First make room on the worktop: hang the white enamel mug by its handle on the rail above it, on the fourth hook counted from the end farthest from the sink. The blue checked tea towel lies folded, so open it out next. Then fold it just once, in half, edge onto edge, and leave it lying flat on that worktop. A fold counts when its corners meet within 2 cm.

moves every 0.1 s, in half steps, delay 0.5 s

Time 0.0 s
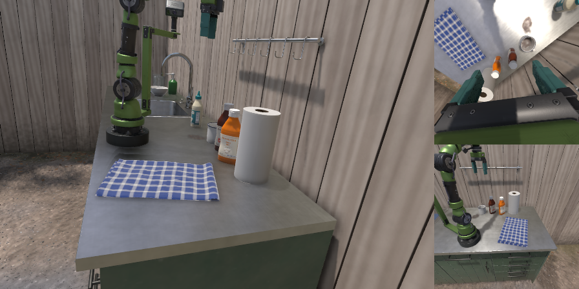C518 R490486515500600500522500597094e421463517

hold
R501506503498502499500
R502516507499506497491
R506536514495516494500
R512558523493524489485
R514578529491532487500
R517594534490540484490
R520602538487546481500
R520604538487546481490
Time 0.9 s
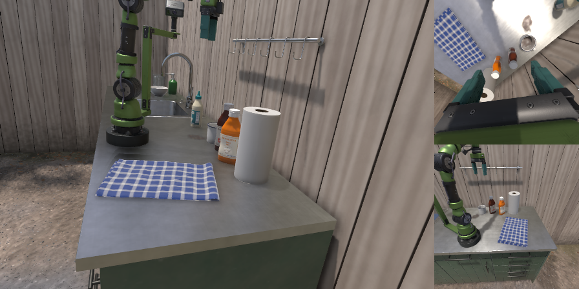C518 R491490517502600498528501596085e418463517

R520604538489546482500
R518604537489544482491
R517602534488540484500
R513600531490536484500
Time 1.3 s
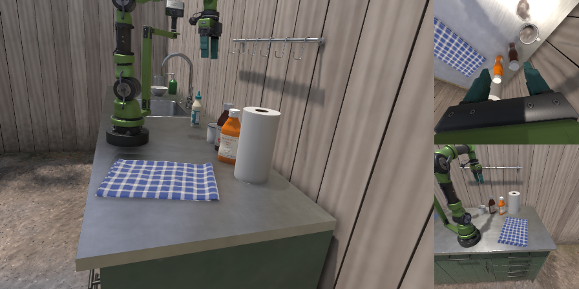C518 R495510524511599488554504584064e412463519

R510598522493528487500
R506594514496518492500
R503588509499510496500
R501582504
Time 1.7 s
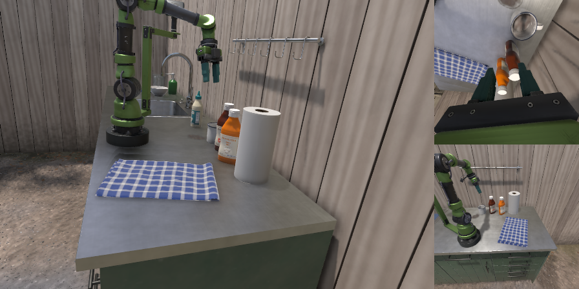C518 R499536533517595472580503560044e418463519

R500564500
R501542498
R500522500
hold
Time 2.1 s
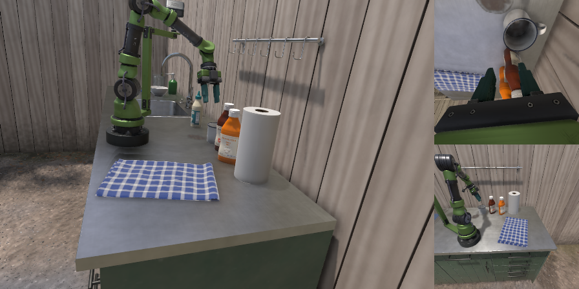C518 R500556536519593467587500550044e430464521

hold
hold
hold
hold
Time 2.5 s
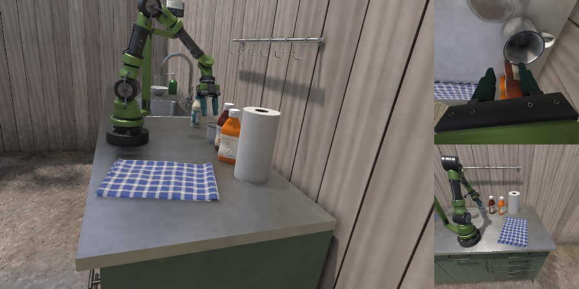C518 R500564536519593468587500550044e436466521

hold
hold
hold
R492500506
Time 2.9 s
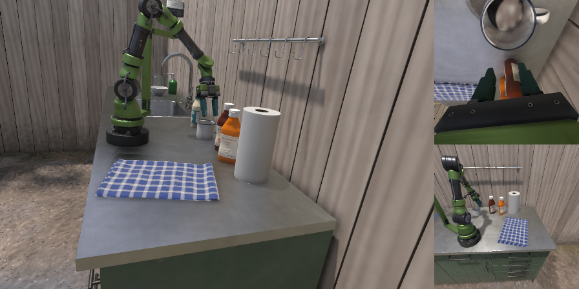C518 R500564536519593468587500550044e436466521

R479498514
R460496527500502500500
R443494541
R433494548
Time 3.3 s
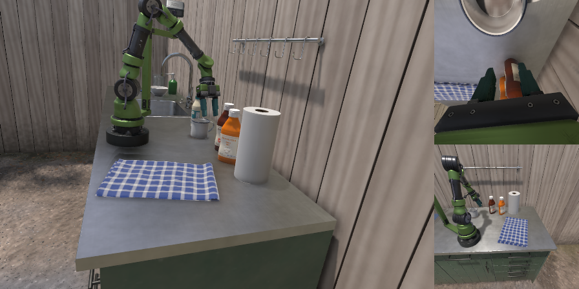C518 R500564536519593468587500550044e436466521

R434496544
R455502532
R478508518
hold
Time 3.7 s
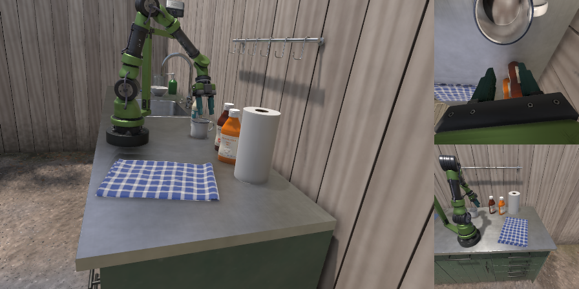C518 R492564542519593468587499549044e431465522

R497502501
hold
hold
R499510504500502500500
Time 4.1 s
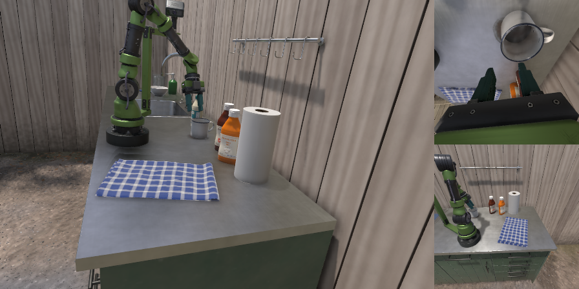C518 R482564549519593468587499549044e427464523

R498520508
R497530510500502500500
R498536506
R501538503
R503538499
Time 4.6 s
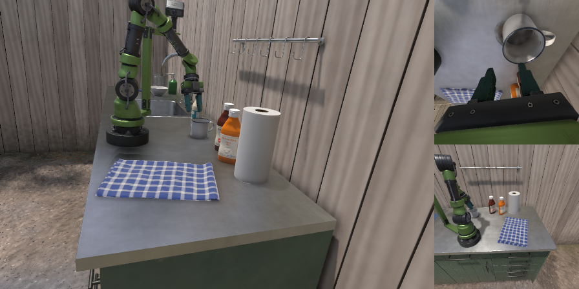C518 R481566550518593467588500548044e428464523

R501540496
R501538496
R501532498
R501524498
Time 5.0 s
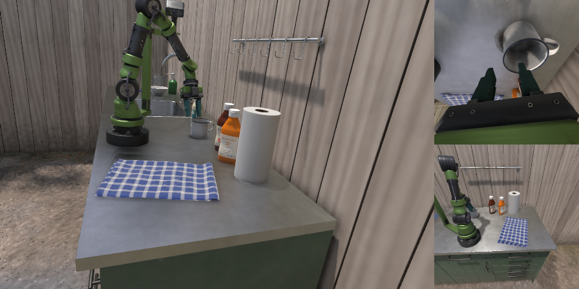C518 R481572551518593467588500547044e435466525

R501512498
hold
R500500500
hold
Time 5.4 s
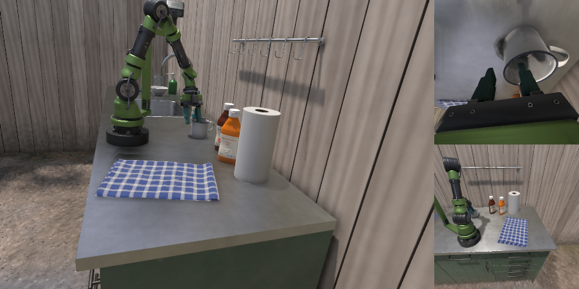C518 R482580550518593467588500547044e441468528

R500500500500500500460
R500500500500500500460
R500500500500500500460
hold
hold
R500500500499500502471
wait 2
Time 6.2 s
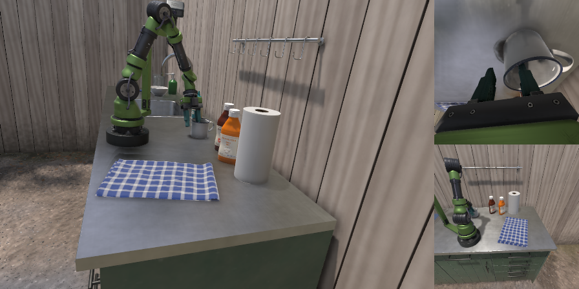C518 R482582550518593467588500547044e443468528

R500502500500500500500
hold
hold
hold
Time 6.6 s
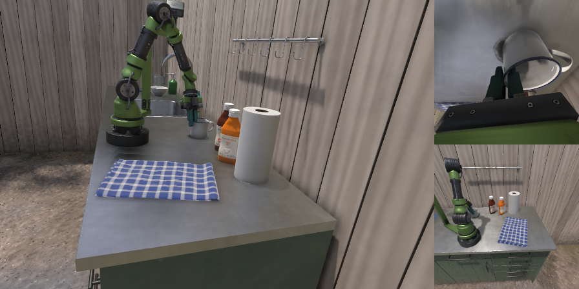C518 R482582550518593467588500547011e443468528

hold
R496490499
R494474500500498500500
R487452500503496499500
R485432502505494497500
R485422500506492495500
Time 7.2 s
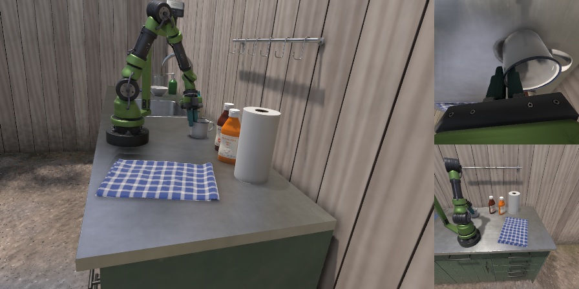C518 R482582550518593468588499547011e442468528

R489422496508490496500
R497422491511486493500
R507424485516482490500
R515426479518476489500
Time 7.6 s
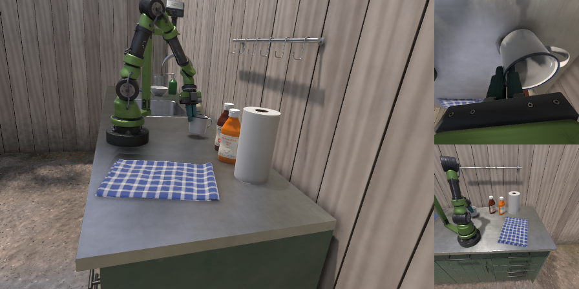C518 R479572550520593470587497550010e431465524

R521426471521472488500
R530426465526468485500
R537426461529464482500
R543428457529460480500
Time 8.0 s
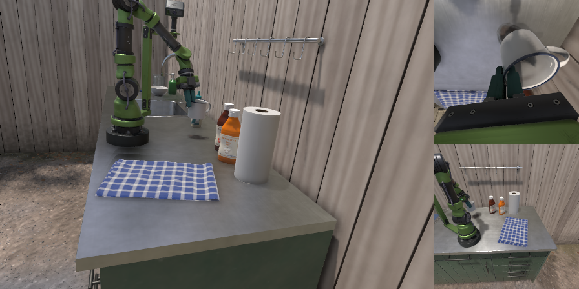C518 R478555548527594481581488558010e408464518

R546432453529460482500
R549436448528464484500
R553442443528466484500e529500448
R557450438526466483500
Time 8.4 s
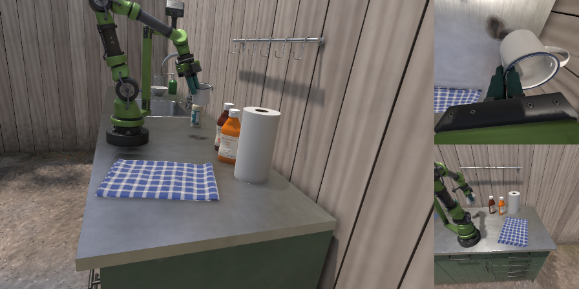C518 R486537540541591511559464572010e391468511

R559458437524468482500e561488477
R553470443521474488500e570482509
R547478450516480490500e577478536
R543484455513484491500e593478566
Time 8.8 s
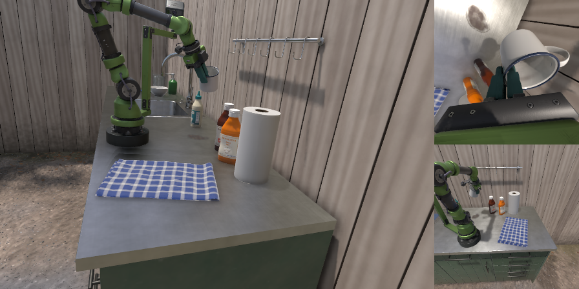C518 R495524530544581539536444575010e393469500

R537486461513486491500e613484602
R530486472509490492500e620500614
R527484479505492491500e606514585
R526492477508492494500
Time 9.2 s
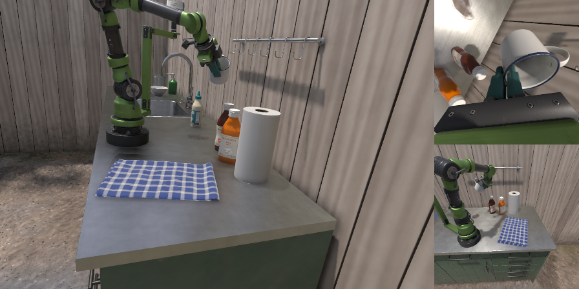C518 R506517518541569560515430570010e408465500

R525492480508492496500
R528494484507494498500
R539494495505494497500
R545496503505496497500
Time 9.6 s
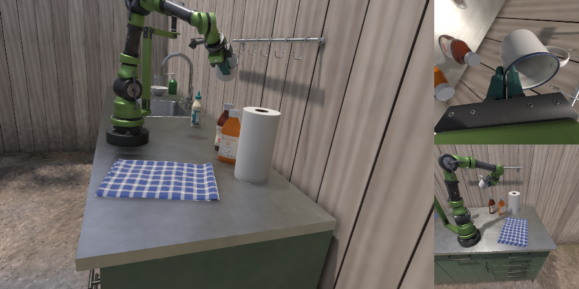C518 R514514511538562569504424565010e432465521

R539498508
R527498508
R513500506
hold
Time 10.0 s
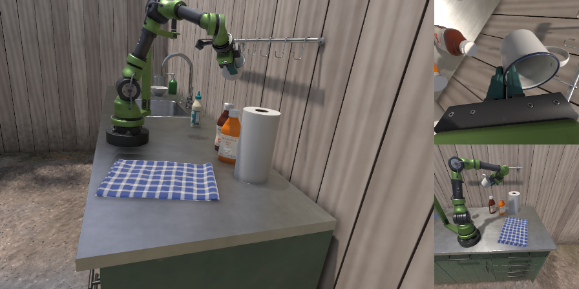C518 R521513509536558573500422562010e446469522

hold
R502498501509498505500
R505496504516496509500
R515496507512498508500
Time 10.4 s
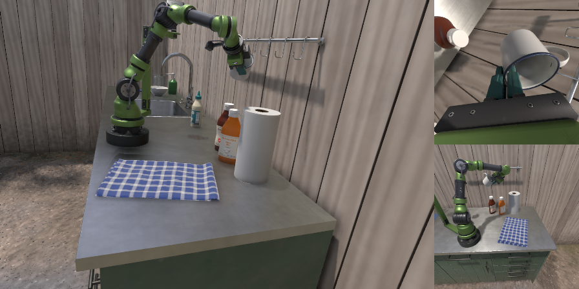C518 R527512510536557574499421561010e451471522

R522498509505500504500
R528498511
R528500511502500501500
R524502510504500499500
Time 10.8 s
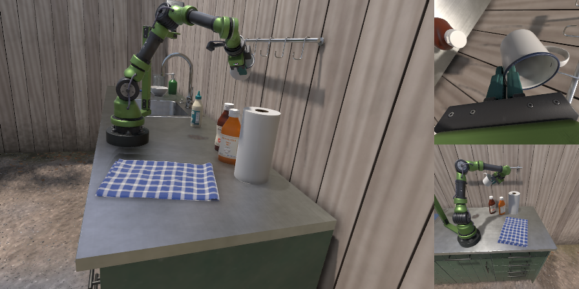C518 R527512510533554578501418557010e454473521

R520506510506500500500e521514506
R511510512511500499500
R505516512515500500500
R501518511516500501500
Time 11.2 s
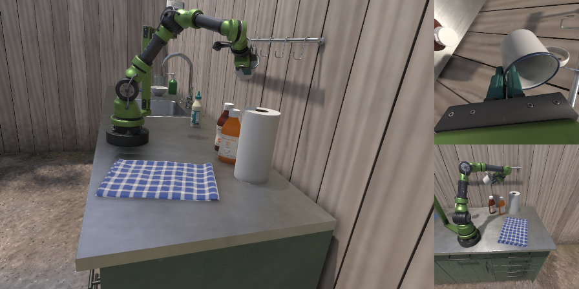C518 R533512513532553579502416555010e459475521

R500520513517500499500
R500520515517500499500
R500518513516500501500
R501518511516500501500
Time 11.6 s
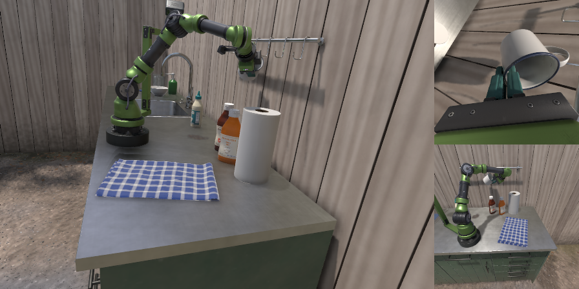C518 R536514515532547583502413548010e462478521

R500516508515500500500
R500508506
hold
R500502500
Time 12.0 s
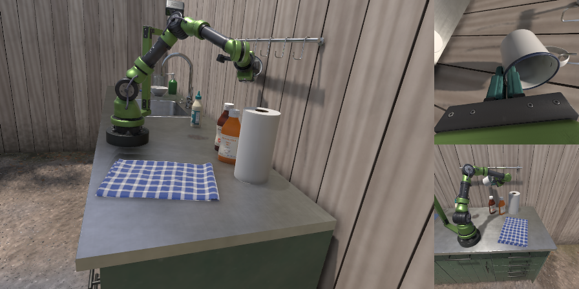C518 R536519518532536588502407537010e464479520

hold
R500502500497500501522
hold
hold
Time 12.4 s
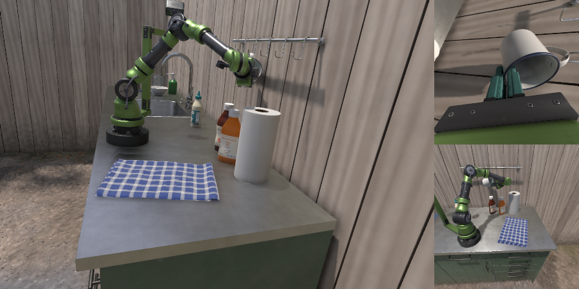C518 R536521519532529590502405530010e465480519

hold
hold
hold
R499500497
R498496487
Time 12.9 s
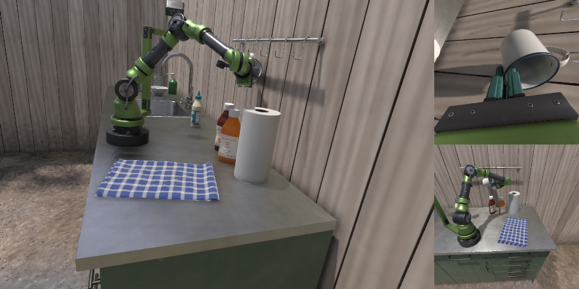C518 R536521519531530590502405531017e465480520

R498490474
R493484460
R484480449
R469482444
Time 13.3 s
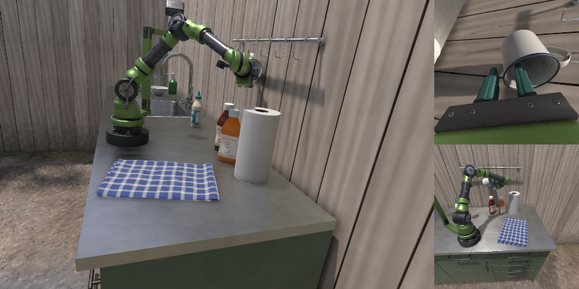C518 R536521519532531590503405531032e465480520

R452484445
R432490448498500499500
R418498447494498500507
R411512441484496504500
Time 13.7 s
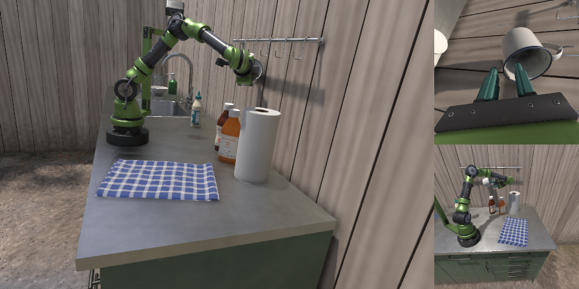C518 R534518511532531590503405531032e464480514

R409524436474492504519
R405538429460488507500
R405548422450486507511
R406556419447486509500
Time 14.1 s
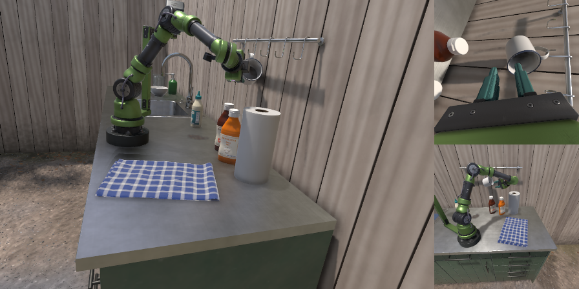C518 R520516499532532589502406533032e455474506

R408562417445486510510
R417568418446486511500
R427576419447486509507
R437584420450488507500e499498510
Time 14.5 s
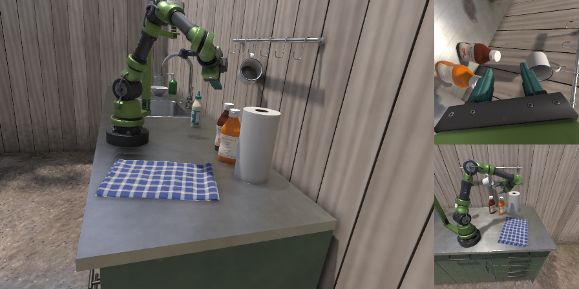C518 R500523484524557579503419558062e446470502

R445592422451488508507
R453598423451488508500
R460602425454488507506
R466594433458490506500
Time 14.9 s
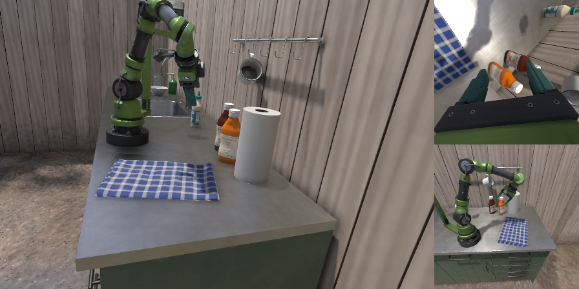C518 R481538466512584552500447585079e441468503

R472580441465492506500
R481556459474496504500
R489534476482498503500
R495516488
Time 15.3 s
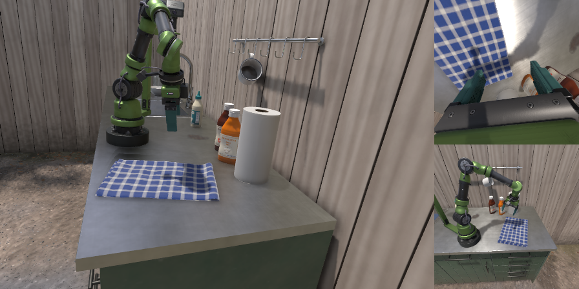C518 R470559449504598521493479598092e444469503

hold
hold
hold
R502514501
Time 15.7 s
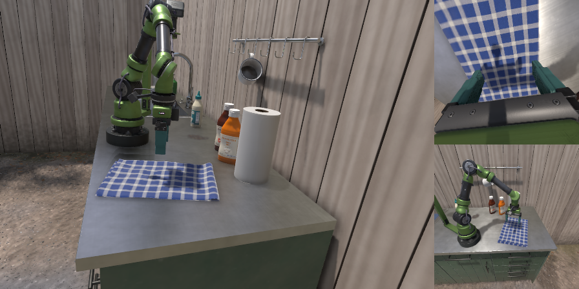C518 R465572440500600501490499599092e448471502

R501530503500498500500
R501556503e532520485
R501576503e541530475
R501574504e536530471
R499558502e527524475
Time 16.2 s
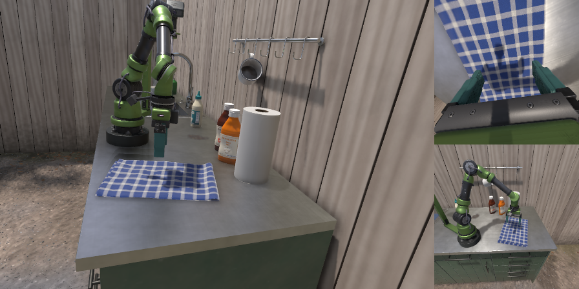C518 R466575440500600500489500599092e449472501

R500542500
R501528503500502500500
R500512513500510500500
R502502526500522500500
